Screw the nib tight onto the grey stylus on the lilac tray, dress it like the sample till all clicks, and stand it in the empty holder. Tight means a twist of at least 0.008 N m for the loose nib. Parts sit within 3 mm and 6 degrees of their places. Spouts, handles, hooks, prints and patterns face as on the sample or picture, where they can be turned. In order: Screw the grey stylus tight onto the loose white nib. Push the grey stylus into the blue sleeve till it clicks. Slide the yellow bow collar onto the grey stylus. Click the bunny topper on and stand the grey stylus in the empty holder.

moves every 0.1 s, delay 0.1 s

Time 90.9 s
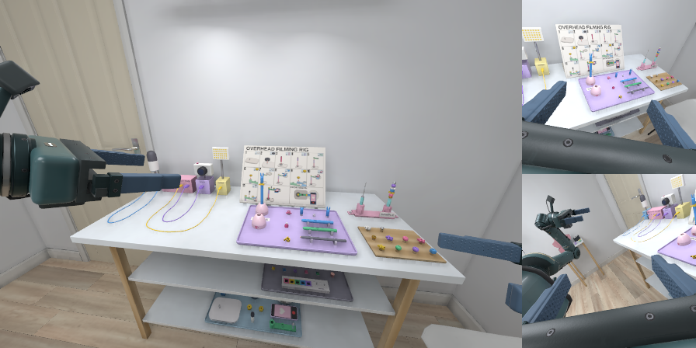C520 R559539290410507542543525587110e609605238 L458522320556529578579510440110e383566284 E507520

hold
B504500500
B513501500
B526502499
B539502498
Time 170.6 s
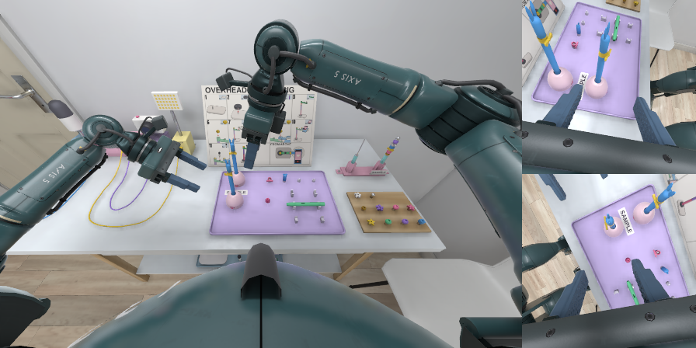C546 R495566327477597501517503598060e574533308 L459585328577564501501500400070e380572266 E500546

R519498492499500507500
R512499495499500504500
hold
R501500500
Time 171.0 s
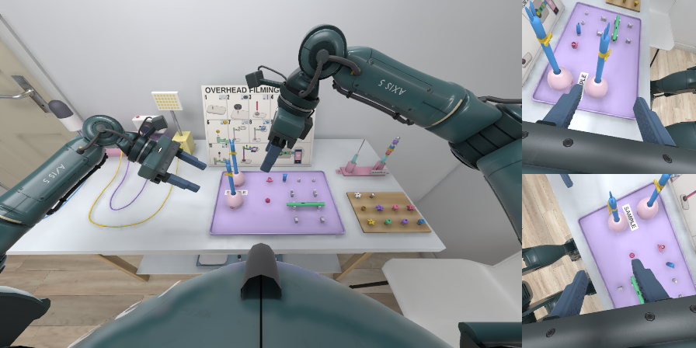C546 R502565324467594500517506598060e588537304 L459585328577564501501500400070e380572266 E500546

R500500500500500500500
R500500500
hold
hold
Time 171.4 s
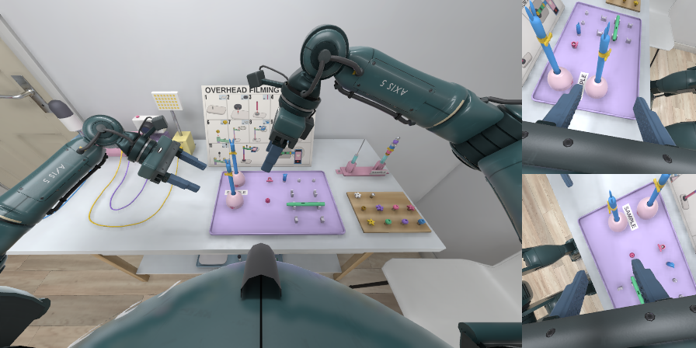C546 R502565324467594500517506598060e589537303 L459585328577564501501500400070e380572266 E500546

hold
hold
hold
hold
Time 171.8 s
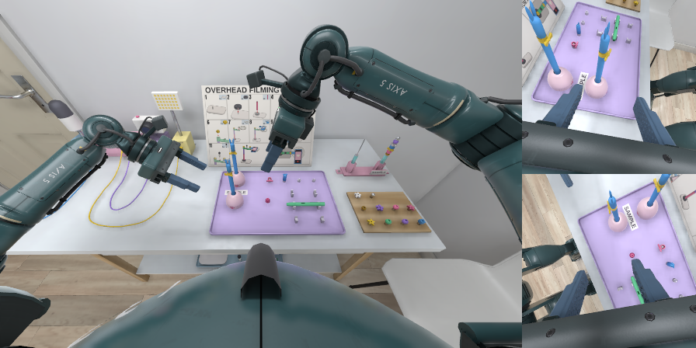C546 R502565324467594500517506598060e589537303 L459585328577564501501500400070e380572266 E500546

done
